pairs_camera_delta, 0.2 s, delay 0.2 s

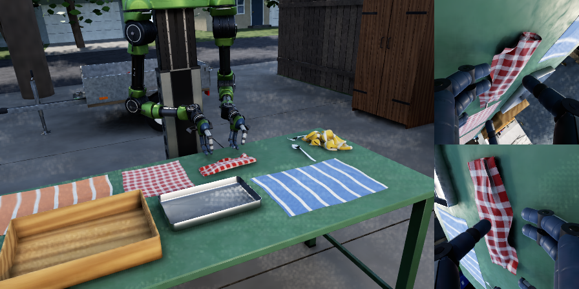R -34 25 1533, 28 93 -25, -26 33 91, 38, tips 0 -28 146, 12 27 147, -12 27 147. L 106 -1 1578, 4 90 -43, 55 -38 -75, 39, tips 0 29 145, 12 -28 147, -12 -27 147. Base. Camera 673, -5 -92 -39

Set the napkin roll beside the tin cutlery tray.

R: position x=-3 y=-10 z=-3 rotation rx=+1.3 ry=-0.8 rz=+0.4 grip=+2 thumb thumb_x=+0 thumb_y=-1 thumb_z=+0 index index_x=+0 index_y=+1 index_z=+0 middle middle_x=+0 middle_y=+1 middle_z=+0 | L: position x=-3 y=-10 z=-1 rotation rx=+0.0 ry=+0.1 rz=+0.0 grip=+1 thumb thumb_x=+0 thumb_y=+1 thumb_z=+0 index index_x=+0 index_y=-1 index_z=+0 middle middle_x=+0 middle_y=-1 middle_z=+0 | base forward=+0 left=+0 turn_left=+0.0
